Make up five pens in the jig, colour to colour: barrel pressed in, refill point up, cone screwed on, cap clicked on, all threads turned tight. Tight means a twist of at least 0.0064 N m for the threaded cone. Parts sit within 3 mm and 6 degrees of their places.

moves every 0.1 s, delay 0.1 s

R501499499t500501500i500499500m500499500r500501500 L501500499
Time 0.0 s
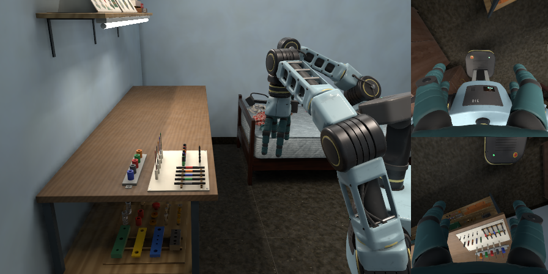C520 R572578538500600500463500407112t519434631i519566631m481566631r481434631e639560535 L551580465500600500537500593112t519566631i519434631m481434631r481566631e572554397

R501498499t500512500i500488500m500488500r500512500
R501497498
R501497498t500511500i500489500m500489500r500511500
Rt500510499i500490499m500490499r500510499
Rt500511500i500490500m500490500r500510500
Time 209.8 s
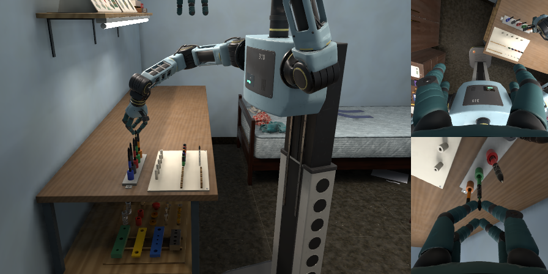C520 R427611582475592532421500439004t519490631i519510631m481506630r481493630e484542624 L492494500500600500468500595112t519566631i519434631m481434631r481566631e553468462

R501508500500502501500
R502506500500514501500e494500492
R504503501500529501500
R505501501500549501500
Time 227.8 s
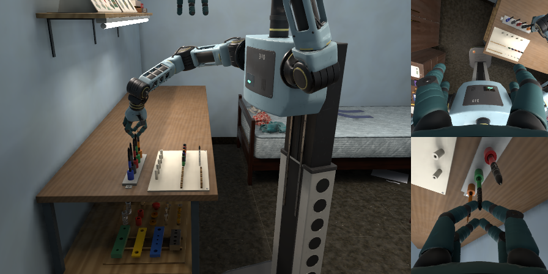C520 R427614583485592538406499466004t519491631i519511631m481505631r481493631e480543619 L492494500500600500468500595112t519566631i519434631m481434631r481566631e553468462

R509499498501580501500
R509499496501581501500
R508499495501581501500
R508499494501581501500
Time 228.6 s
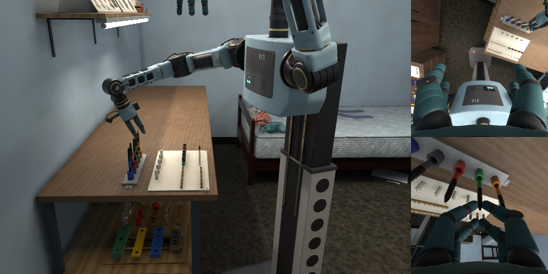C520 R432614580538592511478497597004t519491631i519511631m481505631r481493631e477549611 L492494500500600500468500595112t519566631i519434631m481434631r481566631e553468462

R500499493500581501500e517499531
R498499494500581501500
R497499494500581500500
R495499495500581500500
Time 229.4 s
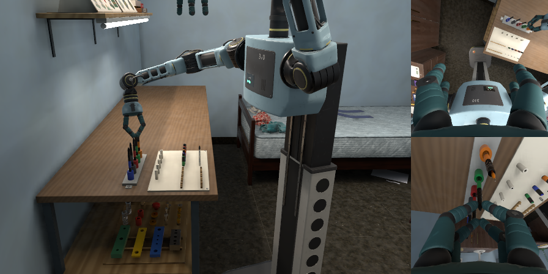C520 R428614576505593462600498509004t519491631i519511631m481505631r481493631e493546633 L492494500500600500468500595112t519566631i519434631m481434631r481566631e553468462

R496498501499581501500
R496499503499581501500
R497498504499581502500
R497498504499581502500
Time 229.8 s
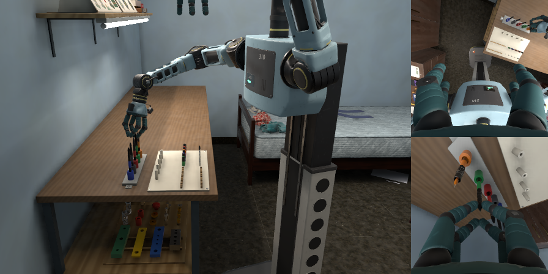C520 R426615577474593473572500431004t519491631i519511631m481505631r481493631e498543638 L492494500500600500468500595112t519566631i519434631m481434631r481566631e552468462

R498498504499577503500
R499498504499568503500
R500498504500552503500e486508487
R500498502500533502500
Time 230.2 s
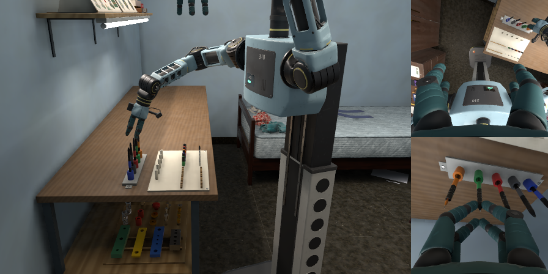C520 R425614579461592499503500400004t518491631i519511631m481505631r481493631e496546635 L492494500500600500468500595112t519566631i519434631m481434631r481566631e552468462

hold
hold
R501499500
hold
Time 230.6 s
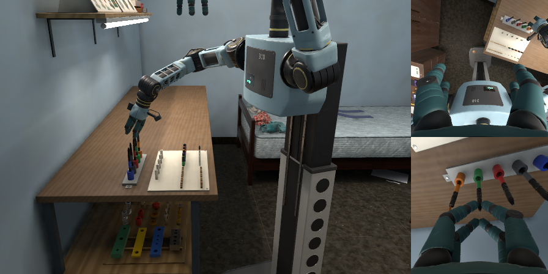C520 R425614580460592507482500402004t518491631i519511631m481505631r481493631e494546633 L492494500500600500468500595112t519566631i519434631m481434631r481566631e553468462

hold
Rt500502499i500498499m500498499r500502499
R501496499500498500500t500499500i500501500m500499500r500499500
R502487498500487500500t500498500i500502500m500502500r500498500
R503477497500473500500t500496500i500504500m500504500r500496500
R512471500500455500500t500494500i500506500m500509500r500493500
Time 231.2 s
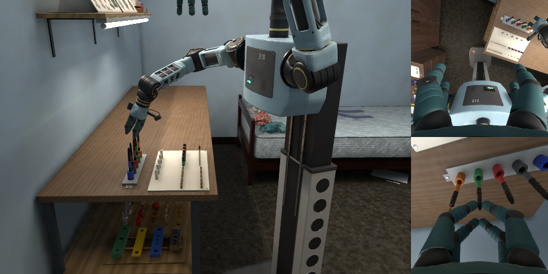C520 R425613580460592505488500401007t518489631i519512631m481507631r481491631e495544635 L492494500500600500468500595112t519566631i519434631m481434631r481566631e553468462

R525472505500439500500i500503500r500494500
R543482513500429501500t500497500
R559494519499423501500
R571505524499421501500
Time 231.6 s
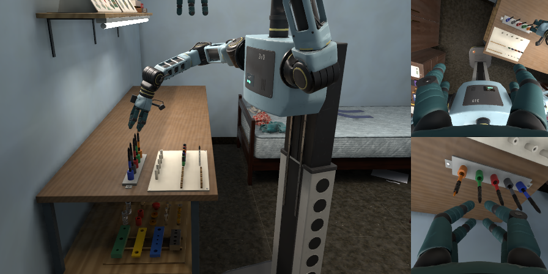C520 R432606581465592481547500412016t518484631i519516631m481514631r481485631e508535644 L492494500500600500468500595112t519566631i519434631m481434631r481566631e553468462

R576509527499420501500m500501500
R578511529499420500500e539479512
R579512531499420500500e531484507
R580513532498420499500e525489505
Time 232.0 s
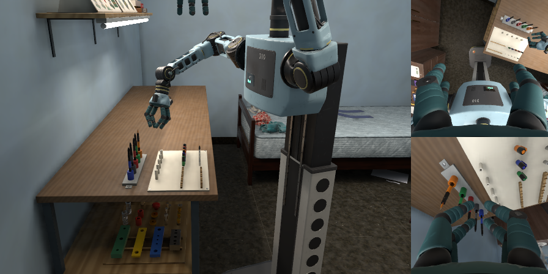C520 R455609589490592462597501475016t518484631i519516631m481515631r481485631e521527649 L492494500500600500468500595112t519566631i519434631m481434631r481566631e552468462

R580514533498420499500
R577518533499420498500
R572523532499422498500
R565533529500424498500
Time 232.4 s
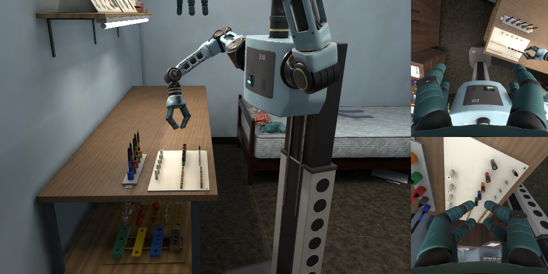C520 R479613599521592466584501555016t518484631i519516631m481516631r481485631e526524649 L492494500500600500468500595112t519566631i519434631m481434631r481566631e552468462

R556541526500427498500
R544549521501434499500
R531552515501444499500
R519546508501462499500
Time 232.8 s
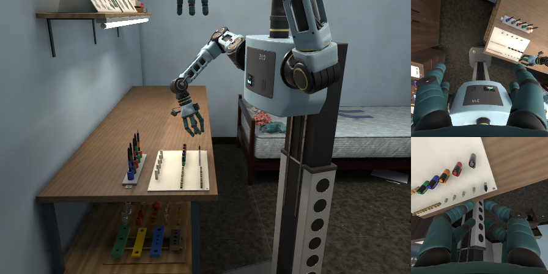C520 R495626608539592490524501597016t518484631i519516631m481516631r481485631e520528648 L492494500500600500468500595112t519566631i519434631m481434631r481566631e552468462

R510536503
R505525501500491500500
R503517500
R502511500500499501500
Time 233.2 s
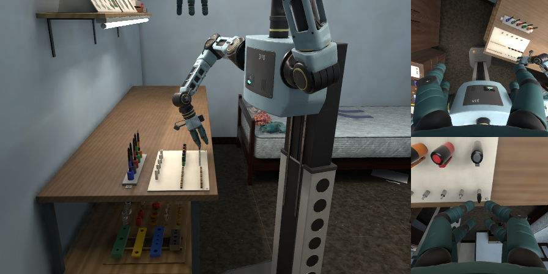C520 R499637610541591500499500600016t518484631i519516631m481516631r481485631e515534647 L492494500500600500468500595112t519566631i519434631m481434631r481566631e552468462

hold
R501503499
R501501499
hold
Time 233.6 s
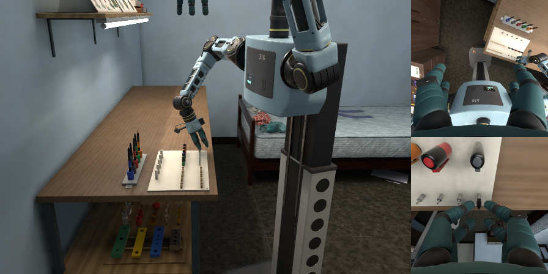C520 R499640610541591501498500600016t518484631i519516631m481516631r481485631e514534647 L492494500500600500468500595112t519566631i519434631m481434631r481566631e552468462

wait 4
R500499500
hold
hold
R500500499
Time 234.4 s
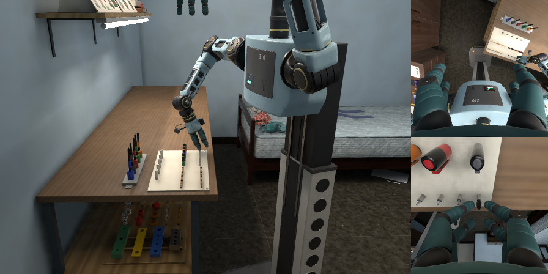C520 R498640610541591501498500600016t518484631i519516631m481516631r481485631e514534647 L492494500500600500468500595112t519566631i519434631m481434631r481566631e552468462

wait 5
Rt500506500i500495500m500495500r500505500
hold
Rt500506500i500495500m500495500r500505500
Rt500506500i500495500m500495500r500505500
